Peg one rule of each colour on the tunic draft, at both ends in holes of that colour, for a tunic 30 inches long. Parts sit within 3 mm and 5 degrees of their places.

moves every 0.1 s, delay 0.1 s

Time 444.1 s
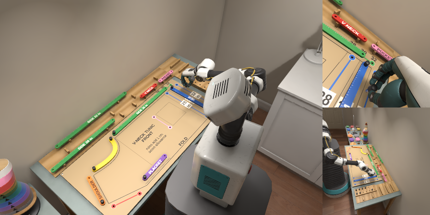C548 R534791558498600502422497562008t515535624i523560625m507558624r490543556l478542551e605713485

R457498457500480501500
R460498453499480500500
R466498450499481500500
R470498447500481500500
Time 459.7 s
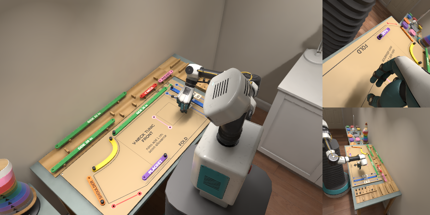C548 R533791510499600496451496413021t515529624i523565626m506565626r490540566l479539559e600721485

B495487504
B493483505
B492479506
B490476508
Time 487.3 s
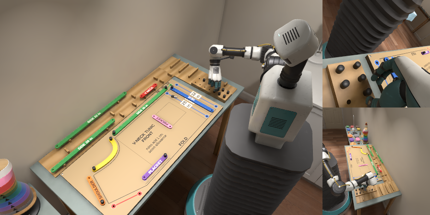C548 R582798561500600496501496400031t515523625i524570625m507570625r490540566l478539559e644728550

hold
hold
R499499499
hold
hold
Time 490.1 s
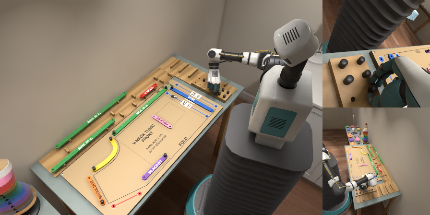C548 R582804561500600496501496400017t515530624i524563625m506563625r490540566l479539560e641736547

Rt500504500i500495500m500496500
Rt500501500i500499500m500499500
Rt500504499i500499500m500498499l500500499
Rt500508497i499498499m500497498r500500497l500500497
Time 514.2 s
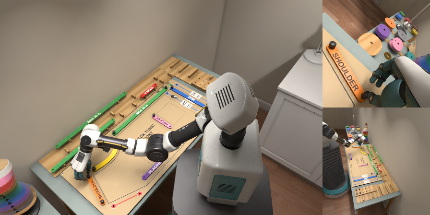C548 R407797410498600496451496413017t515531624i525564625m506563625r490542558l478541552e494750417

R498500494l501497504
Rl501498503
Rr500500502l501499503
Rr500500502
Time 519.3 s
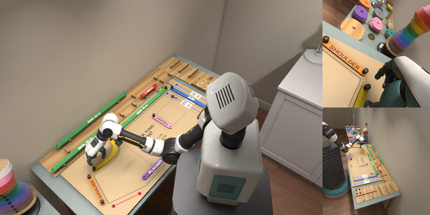C548 R421790428496600498419496441029t515517624i515578626m506543574r490540566l479538559e511763421

R525499530501520500500t500507500i500494500
R525498529501520500500t500502500i500496500
R525498530500521499500
R524499530500521499500t500503499i500493498l500501500
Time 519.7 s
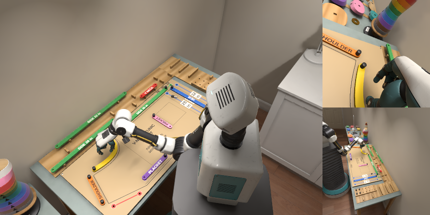C548 R430790440496600499406496466018t515523624i516570626m506543574r490540566l479538559e523768427

R524499530500520500500t500502500i500499500
R524499529500520500500t500503499i500496499
R524499530500521500500t500506499i500494499m500500497r500500497l500500498
R524499530501521500500t499500500i499501500m500501500r499500500l500500501
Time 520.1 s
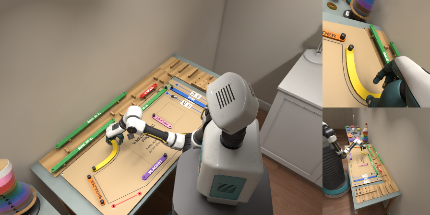C548 R440791453496600499400496494014t515526624i516566625m506543574r490540566l478539559e535770434

R524499530501521500500m500500501r500500501
R524498529500520500500t500497501
R524498530500521500500
R524499530500521500500i500501500
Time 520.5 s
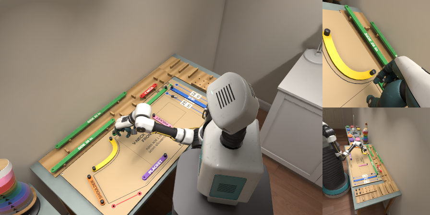C548 R449790465496600501403496523015t515526624i515568625m506543574r490540566l478539560e546770442

R524499530500521500500
R524499529500520500500
R524498530501521499500
R523499530500521499500
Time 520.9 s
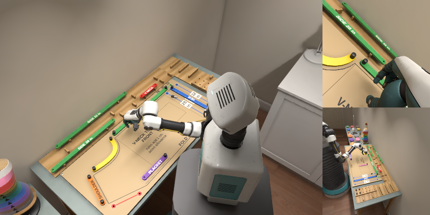C548 R459791478496600501413496549015t515525624i515568625m506543574r490540566l478539560e557767451

R523499530500521500500
R523499530500521500500
R524498530501521500500
R524498530500521500500
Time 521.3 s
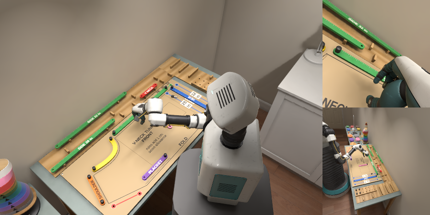C548 R468791490497600502431496572015t515525624i515568625m506543574r490540566l478539560e565760462

R524499530500521500500
R523499530500521499500
R523499529500521499500
R523498530500521500500
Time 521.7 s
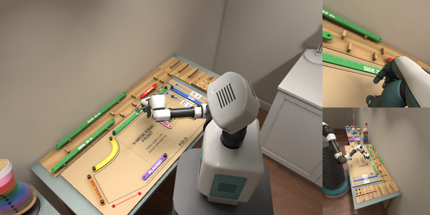C548 R478791503498600503454496589015t515525624i515568625m506543574r490540566l478539560e571751472

R523499530500520500500
R523498530501520500500
R524498530501521499500
R524498530500521499500
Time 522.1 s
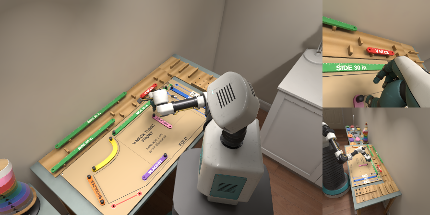C548 R487791515498600504481496598015t515525624i515568625m506543574r490540566l478539560e574738483

R523499530500521500500
R521498528500520500500
R520498526500518500500
R516498520500514500500
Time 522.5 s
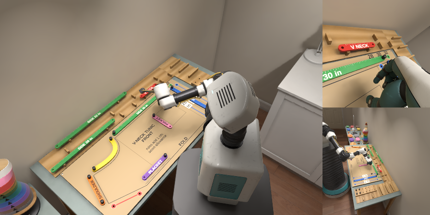C548 R496791527500600504509496600015t515525624i515568625m506543574r490540566l478539560e573723491

R511498514500510500500
hold
R502497502500502499500
hold
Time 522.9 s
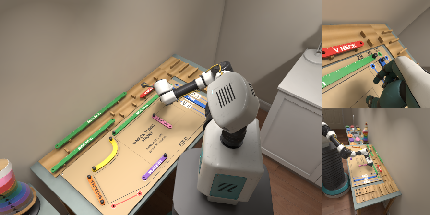C548 R500791532500600503521497598015t515525624i515568625m506543574r490540566l478539560e571714495

hold
hold
B499498500
B496492499
B493484497
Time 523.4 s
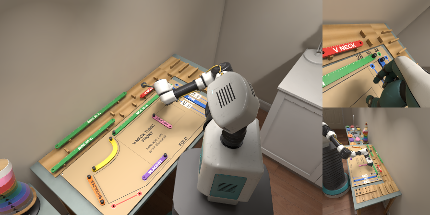C548 R500790533501600503521496598015t515525624i515568625m506543574r490540566l478539560e571715495

B489476495
B487471495
B486470495
B487472495
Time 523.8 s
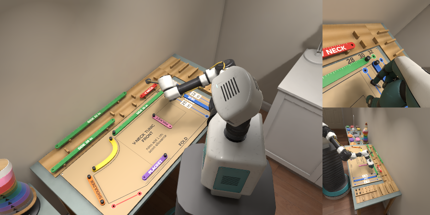C548 R507791542501600503522497597015t515525624i515568625m506543574r490540566l478539560e578715503

R499496496501500500500 B489476495
R498496495 B493483497
B497492499
hold
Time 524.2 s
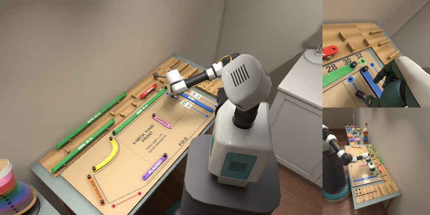C548 R516791552500600504523496597015t515525624i515568625m506543574r490540566l478539560e586714512

hold
hold
hold
hold
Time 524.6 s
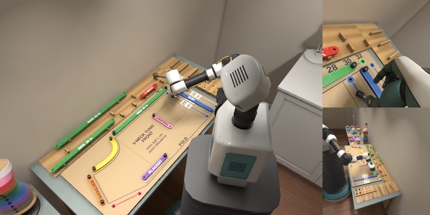C548 R516790551501600504523496597015t515525624i515568625m506543574r490540566l478539560e586715512

hold
hold
hold
R499502499
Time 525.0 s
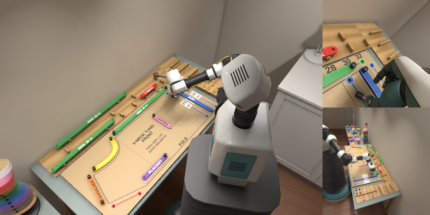C548 R516791552501600504523496597015t515525624i515568625m506543574r490540566l478539560e586715512

R498507499
R498508498
hold
hold
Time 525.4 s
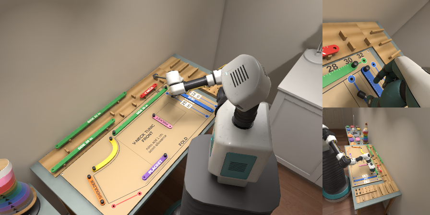C548 R515793552501600503523496597015t515525624i515568625m506543574r490540566l478539560e587726508

hold
hold
hold
R499498499
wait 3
